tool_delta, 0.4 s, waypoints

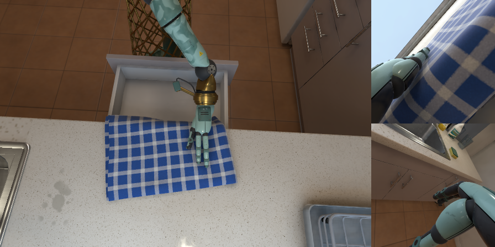R -458 414 562, 0 100 0, -74 0 -67, 81, tips 13 -10 103, 18 89 104, 3 90 105. L 48 597 160, 0 94 -35, -3 35 94, 26, tips 47 -87 63, 23 -122 80, 3 -130 83. Camera 1457, 1 94 34, 100 -1 0

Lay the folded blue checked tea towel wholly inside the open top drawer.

R500500500500500500500 L511485511498504513485t501500500i500502503m500505506
